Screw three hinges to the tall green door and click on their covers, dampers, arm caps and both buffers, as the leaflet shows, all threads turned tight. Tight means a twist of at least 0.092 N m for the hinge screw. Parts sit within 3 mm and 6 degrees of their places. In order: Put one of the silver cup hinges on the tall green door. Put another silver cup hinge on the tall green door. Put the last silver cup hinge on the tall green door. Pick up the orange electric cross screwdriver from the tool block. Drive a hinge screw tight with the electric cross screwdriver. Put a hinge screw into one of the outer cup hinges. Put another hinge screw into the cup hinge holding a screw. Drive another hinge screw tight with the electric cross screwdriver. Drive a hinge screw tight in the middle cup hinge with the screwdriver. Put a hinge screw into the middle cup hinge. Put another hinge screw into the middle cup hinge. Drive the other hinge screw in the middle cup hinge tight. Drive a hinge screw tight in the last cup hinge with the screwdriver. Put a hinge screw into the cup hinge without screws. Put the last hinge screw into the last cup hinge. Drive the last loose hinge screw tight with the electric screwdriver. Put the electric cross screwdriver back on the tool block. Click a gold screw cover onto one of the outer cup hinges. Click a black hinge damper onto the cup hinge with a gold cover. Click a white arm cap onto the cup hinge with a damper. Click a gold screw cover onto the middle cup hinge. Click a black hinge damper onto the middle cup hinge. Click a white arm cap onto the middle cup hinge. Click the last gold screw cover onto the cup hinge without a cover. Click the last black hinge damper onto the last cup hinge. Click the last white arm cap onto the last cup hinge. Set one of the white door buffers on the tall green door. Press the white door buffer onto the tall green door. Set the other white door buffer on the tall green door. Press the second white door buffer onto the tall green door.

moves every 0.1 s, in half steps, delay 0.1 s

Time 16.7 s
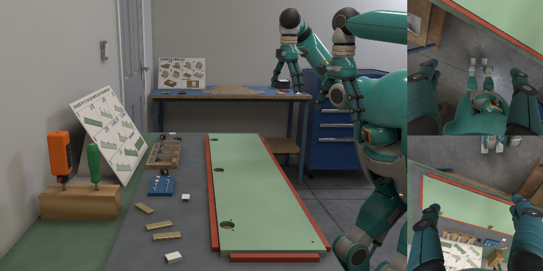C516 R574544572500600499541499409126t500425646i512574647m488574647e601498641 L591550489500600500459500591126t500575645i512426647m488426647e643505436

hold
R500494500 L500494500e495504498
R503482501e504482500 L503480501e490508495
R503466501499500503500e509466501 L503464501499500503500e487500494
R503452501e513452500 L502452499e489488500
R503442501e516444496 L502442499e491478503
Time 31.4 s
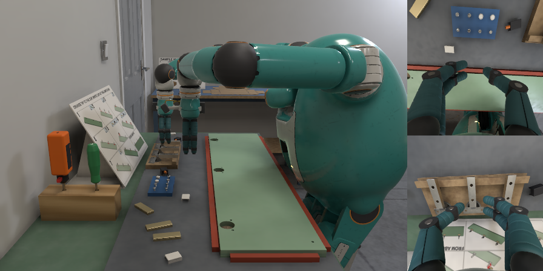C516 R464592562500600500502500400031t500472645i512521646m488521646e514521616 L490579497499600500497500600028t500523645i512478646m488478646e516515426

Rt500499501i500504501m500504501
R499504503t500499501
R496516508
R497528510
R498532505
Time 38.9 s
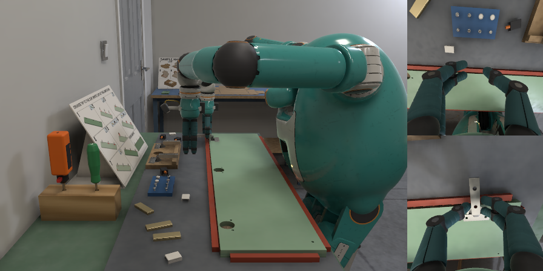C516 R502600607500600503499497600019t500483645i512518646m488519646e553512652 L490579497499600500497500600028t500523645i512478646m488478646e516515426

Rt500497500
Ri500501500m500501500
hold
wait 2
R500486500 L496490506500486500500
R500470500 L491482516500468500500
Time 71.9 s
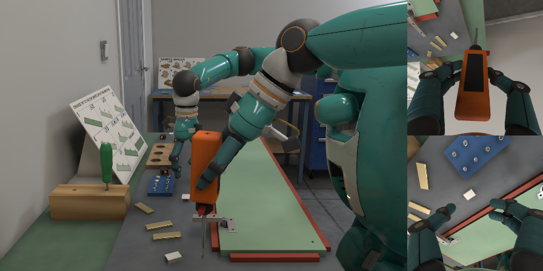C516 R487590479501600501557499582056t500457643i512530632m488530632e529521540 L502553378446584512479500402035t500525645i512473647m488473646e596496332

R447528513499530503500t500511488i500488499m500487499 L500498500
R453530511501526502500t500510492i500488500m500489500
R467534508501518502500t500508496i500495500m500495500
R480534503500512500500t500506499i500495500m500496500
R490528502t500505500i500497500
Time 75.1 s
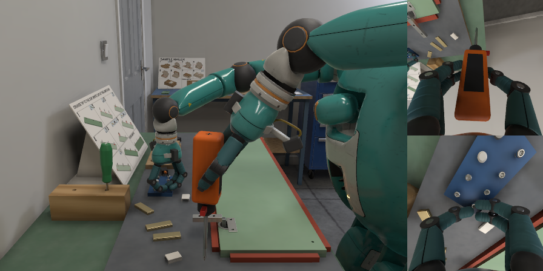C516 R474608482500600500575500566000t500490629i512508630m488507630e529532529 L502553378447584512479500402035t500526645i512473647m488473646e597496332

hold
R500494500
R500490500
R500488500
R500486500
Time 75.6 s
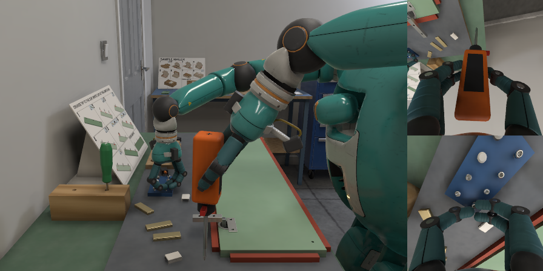C516 R474607482500600500575500566000t500490629i512508630m488505629e529532529 L502553378447584512479500402035t500526645i512473647m488473646e597496332

R500476500
R505468496500496500500
R525462480500478500500
R548460461500460500500
R565466444500444500500
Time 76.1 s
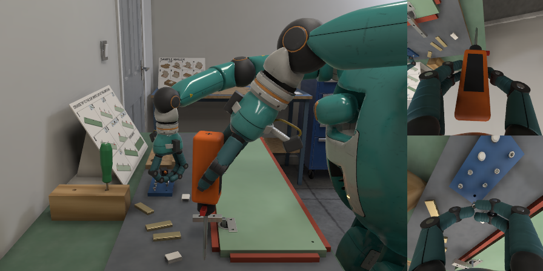C516 R476600480500600500571500571000t500490629i512508630m488505629e529528531 L502553378447584512479500402035t500526645i512473647m488473646e597496332

R573476437500434500500
R578486433499432498500
R580490432499432498500
R580492432499430498500
R580496432499430498500
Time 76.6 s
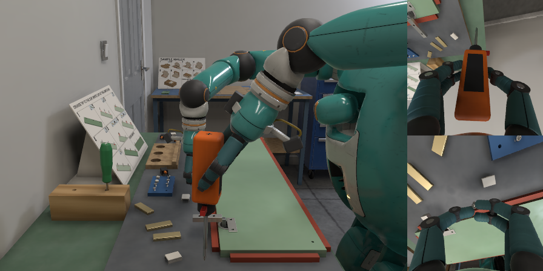C516 R495594463500600500518500598000t500490629i512508630m488505629e528524529 L502553378447584512479500402035t500526645i512473647m488473646e597496332

R579500431499430498500
R578504433500432500500
R568516441500440500500
R554528455499452498500
R532534476499474498500
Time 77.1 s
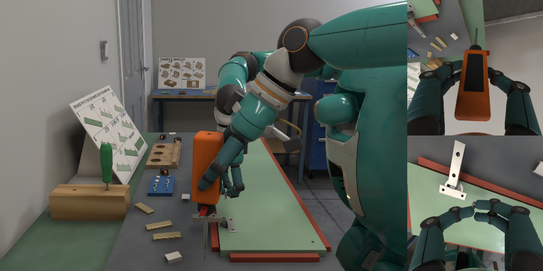C516 R516595444500600500456499590000t500490629i512508630m488505629e529524517 L502553378447584512479500402035t500526645i512473647m488473646e597496332

R510536492 L500498500
R500524500
R498508501498500501500
hold
hold
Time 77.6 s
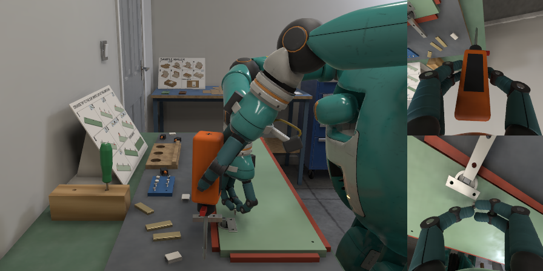C516 R520601441500600500445500584000t500490629i512508630m488505629e529528514 L502553377447584512479500402035t500526645i512473647m488473646e597496332

R490504495501500502500
R481508490504500505500 Lt500470488i500528488m500527490
R488506490
R496504495
R498504501
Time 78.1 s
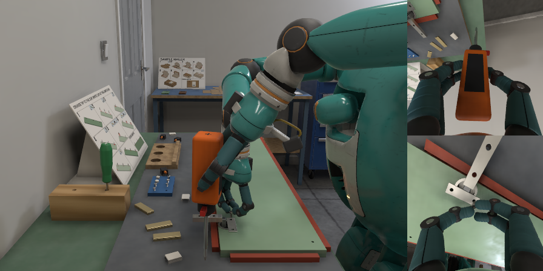C516 R517603439498600501445498584000t500490629i512508630m488505629e530529511 L502553377447584512479500402035t500526645i512474646m488474646e597496332

R501504502
R500504500
R500506500
R502508499
R502506499
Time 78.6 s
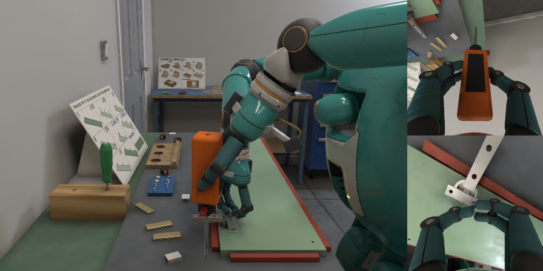C516 R517604439498600502445498584000t500490629i512508630m488505629e530529510 L502553377447584512479500402035t500527646i512474646m488474646e597496332

hold
hold
Rt500502500
Rt500501500i500499500
R498500501t500499500i500501500m500501500
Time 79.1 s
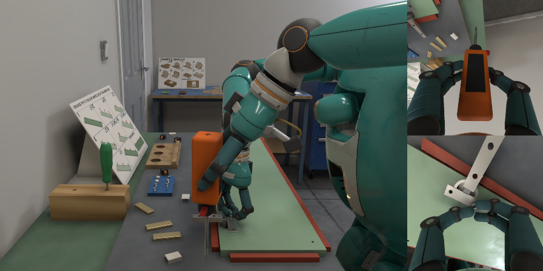C516 R517605439498600502445498584000t500490629i512508630m488505629e530530510 L502553377447584512479500402035t500527646i512474646m488474646e597496332

Rt500497500i500502500m500502500
Rt500496499i500504499m500504500
R500500500t500495500i500505500m500505500
Rt500494500i500506500m500508501
Rt500497500
Rt500499500m500505501
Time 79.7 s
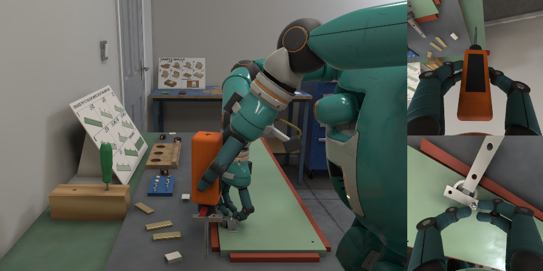C516 R517605439498600501445498584010t500485629i512513630m488510629e530530510 L502553377447584512479500402035t500527646i512474646m488474646e597496332

hold
Rt500500501
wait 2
R500478500t500502499i500499500m500499500 L501498487500496500500
R497456503500504500500t500505498i500497499m500498499 L502498470500494500500t500468486i500526490m500525491
R485444516500518500500t500502499i500499500m500499500 L504498454500490500500
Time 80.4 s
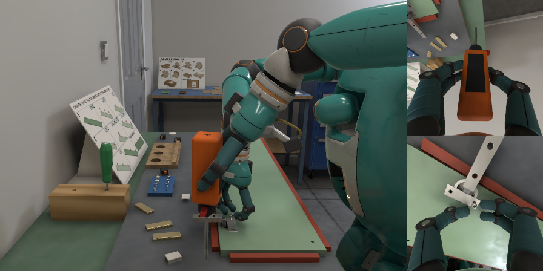C516 R517603439498600501445498584015t500483630i512516630m488515630e530529510 L502553376447584511480500402035t500527646i512474646m488474646e598496332

R469446533500536500500t500504499i500497499m500497499 L504498447500488500500
R450462557500560500500t500498501i500500501m500500501 L502498452500490500500
R433482574499580498500 L500498466500492500500
R425496581499588498500 L503498484
R424502583500588500500i500501500
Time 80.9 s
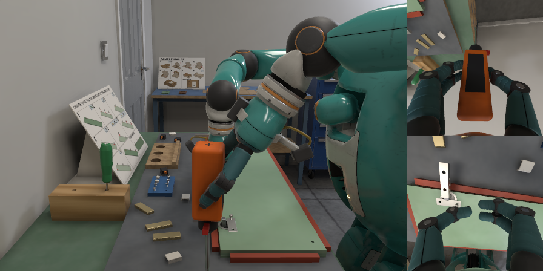C516 R507592451499600502486498599011t500486629i512514631m488513630e528523521 L502553364446584507488500401035t500527646i512474646m488474646e603496331

R426506583500588500500 L500498500
R427508580498588501500
R425510581498590501500
R425514581500588500500
R430520577501584502500
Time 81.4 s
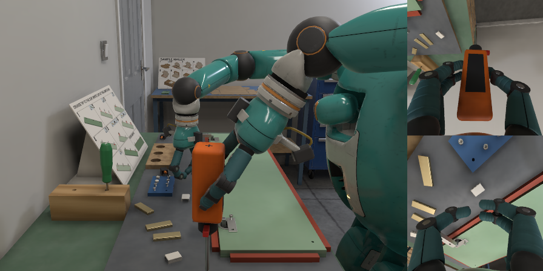C516 R487593474501600500565499576012t500484629i512514631m488514631e529524534 L502553364446584506489500401035t500527646i512474646m488474646e603496331

R438528568499574503500
R457534546501550502500
R480532522501524502500
R494520507501508502500
hold
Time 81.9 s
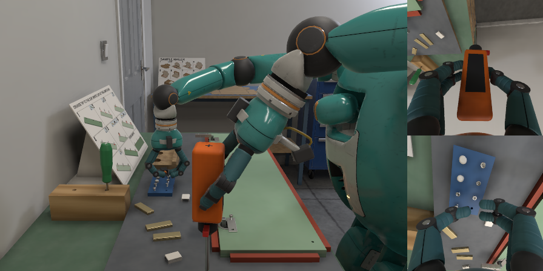C516 R473601489500600500596500529012t500484629i512514631m488514631e529529536 L502553364446584506489500401035t500527646i512474646m488474646e603496331

R500502500500500500500
hold
R502500499
hold
R500500500
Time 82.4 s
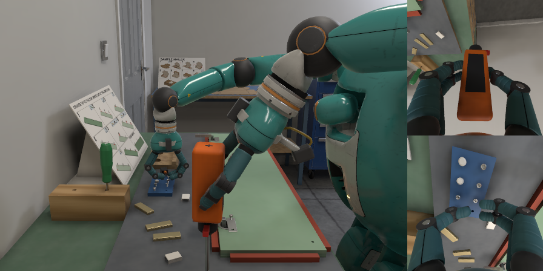C516 R473602489500600500596500528012t500484629i512514631m488514631e529529536 L502553364446584506489500401035t500527646i512474646m488474646e603496331

R500512500
R502522499
R502522499
R500516500501500502500
R500512500
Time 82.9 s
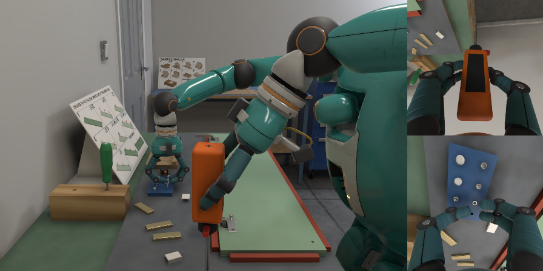C516 R473606489500600500596500528012t500484629i512514631m488514631e529531535 L502553364446584506489500401035t500527646i512474646m488474646e603496331

R502510499
hold
R500502500
hold
hold
Rt500504500i500496500m500496500
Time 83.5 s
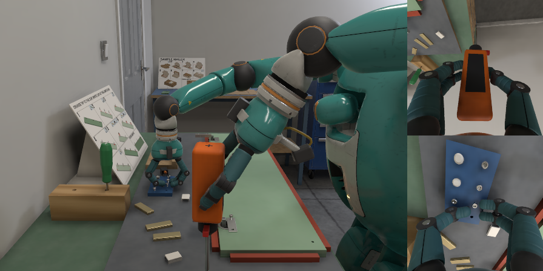C516 R473608489499600500596500528012t500484629i512514631m488514631e530532535 L502553364446584506489500401035t500527646i512474646m488474646e603496331

Rt500505500i500495500m500495500
Rt500505500i500495500m500495500
Rt500504500i500495500m500495500
Rt500503500i500495500m500495500
Rt500499500i500499500m500499500
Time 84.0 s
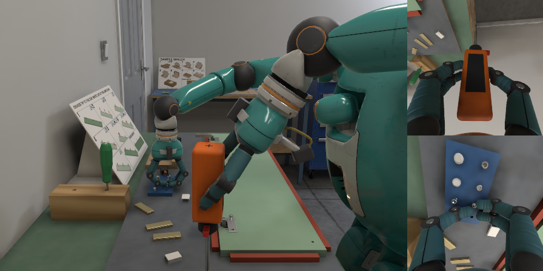C516 R473608489499600500596500528002t500490630i512509631m488508631e530532535 L502553364446584506489500401035t500527646i512474646m488474646e603496331

Rt500501499i500499499m500500499
Rt500503497i500498498m500499498
hold
Rt500504498i500497499m500498499
hold
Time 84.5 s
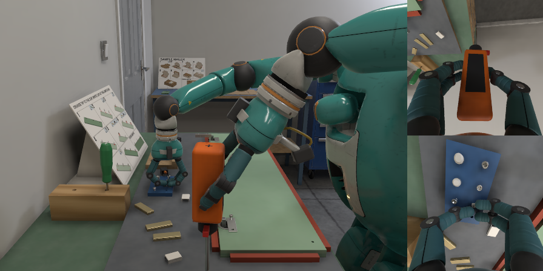C516 R473608489499600500596500528000t500490629i512508630m488506629e530532535 L502553364446584506489500401035t500527646i512474646m488474646e603496331

hold
Rt500502499
Ri500498499m500499500
R500496500t500501500
R500490500i500498499
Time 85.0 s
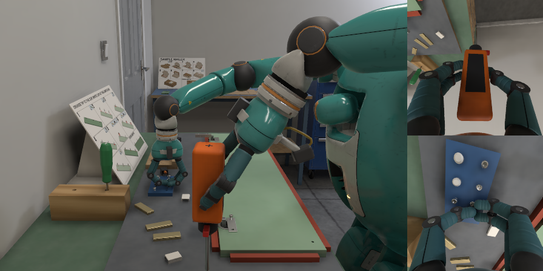C516 R473608489500600500596500528000t500493628i512507630m488505629e530532535 L502553364446584506489500401035t500527646i512474646m488474646e603496331

R500486500i500498499m500499500
R500484500t500501499i500498499m500498500
R502474499
R504464494
R522462468500498500500t500502500
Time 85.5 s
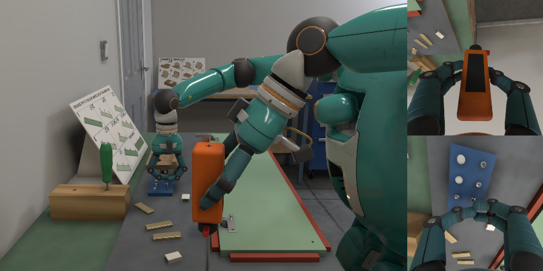C516 R473602488499600500596501528000t500493628i512504629m488504629e529530536 L502553364446584506489500401035t500527646i512474646m488474646e603496331

R544466439499496498500i500499500
R558472421500496500500t500501500
R562480413500496500500t500500501i500500501m500500501e496480465
R563486411500494500500
R565490410499494498500i500499500m500499500
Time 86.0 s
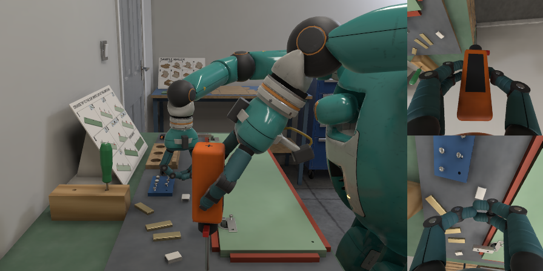C516 R486595470499600500595501531000t500494629i512505630m488504630e528524532 L502553364446584506489500401035t500527646i512474646m488474646e603496331

R565494410499496498500t500501499
R563494411500496500500t500503498i500497498m500497498
R563496411500496500500i500497499
R563498411500496500500t500501500i500499500m500499500
R563500411500494500500
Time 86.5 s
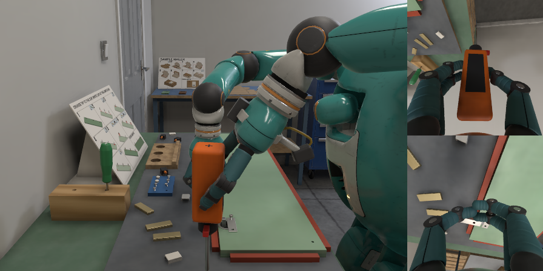C516 R504593445500600500594500535000t500494628i512503630m488503630e529523516 L502553364446584506489500401035t500527646i512474646m488474646e603496331

R562504413499494498500
R556512420497496499500
R549522431498496501500
R530534459m500499499
R510538486
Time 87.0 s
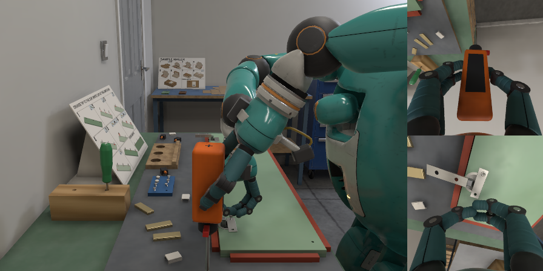C516 R518597423500600500592500540000t500494629i512504630m488503630e534525496 L502553364446584506489500401035t500527646i512474646m488474646e603496331

R500528500
hold
hold
hold
R500480500
R495460504t500499500i500501500m500502500
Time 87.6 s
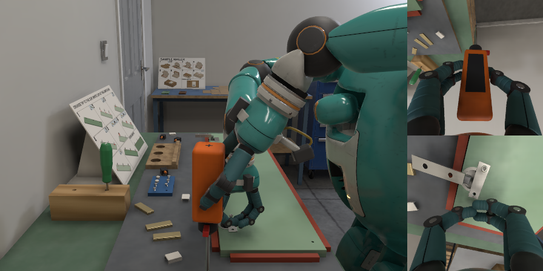C516 R519601422500600500592500539000t500494629i512504630m488503630e535529494 L503553364446584506489500401035t500527646i512474646m488474646e603496331

R475456526500502500500t500495500i500506500m500507500
R455466551500506500500t500491501i500510501m500510501
R438480568500508500500i500509500
R430490575500508500500t500495500m500506500
R428498576499508498500i500503500
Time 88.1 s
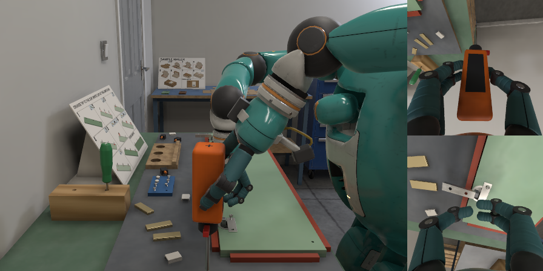C516 R510592432499600500593501536008t500487630i512511631m488512631e531523503 L502553364446584506489500401035t500527646i512474646m488474646e603496331

R426500578500508500500
R426502578502508499500
R426504578502508499500
R426508578500508500500
R426508576501508502500
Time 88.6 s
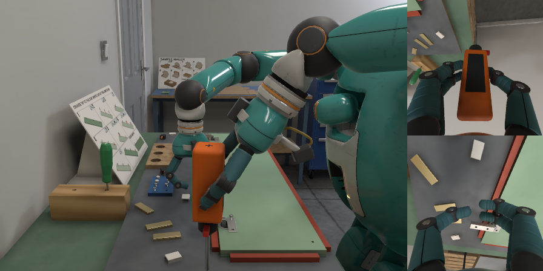C516 R490593454501600500596499529012t500485629i512514631m488514630e529524517 L502553364446584506489500401035t500527646i512474646m488474646e603496331

R426510576501508502500
R428514576500508500500
R431520572500508500500
R439524565501506502500
R460530542501504502500
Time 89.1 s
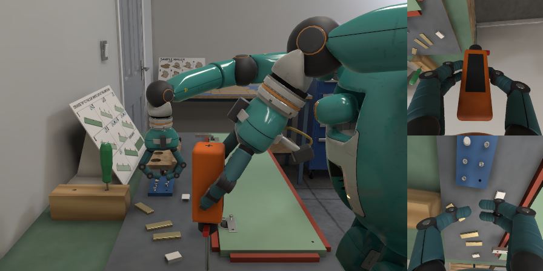C516 R470596475501600500598499521012t500485629i512514631m488514630e529527520 L502553364446584506489500401035t500527646i512474646m488474646e603496331

R480530520
R492520507
hold
hold
hold
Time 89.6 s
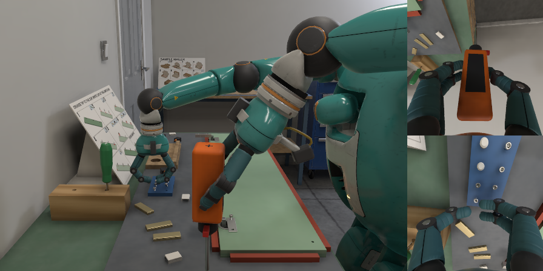C516 R464602481500600500598500520012t500485629i512514631m488514630e529531516 L502553364446584506489500401035t500527646i512474646m488474646e603496331

R502512499 Li500525491
R504522499501502502500
R504524499
R500516500
R500512500
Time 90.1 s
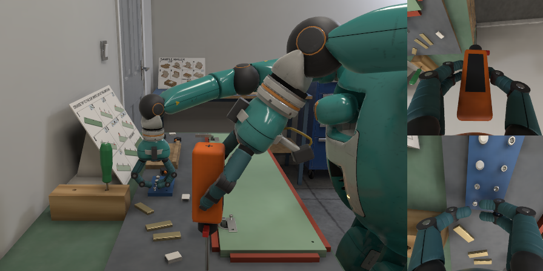C516 R465606481499600500598501519012t500485629i512514631m488514630e530533516 L502553364446584506489500401035t500527645i512474646m488474646e603496331

R500510500
hold
hold
hold
Rt500506500i500495500m500495500
hold
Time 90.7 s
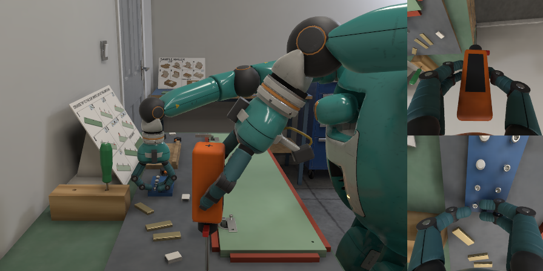C516 R465608481499600500598501519012t500485629i512514631m488514630e530534515 L502553364446584506489500401035t500527645i512474646m488474646e603496331

Ri500495500
Rt500504500i500495500m500495500
Rt500498500i500499500m500495500
Rm500495500
Rt500501499i500498499m500500499
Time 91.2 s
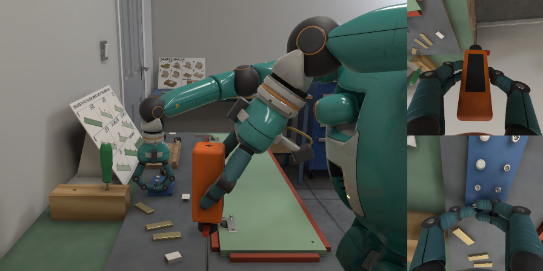C516 R465608481499600500598501519001t500489630i512509631m488507630e530534515 L502553364446584506489500401035t500527645i512474646m488474646e603496331

Rt500504498i500497498m500500499
Rt500505498i500496498m500500499
hold
hold
Rt500504498
